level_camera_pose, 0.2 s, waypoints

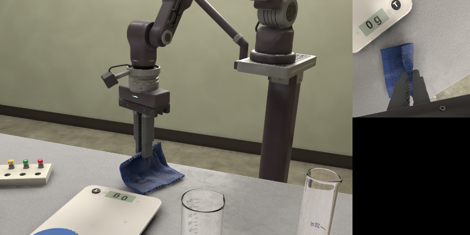R -63 347 780, 0 100 0, -75 0 66, 8. Camera 1175, 1 32 95, 100 -3 0
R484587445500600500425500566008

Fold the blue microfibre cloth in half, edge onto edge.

R484589446500600500424500565005
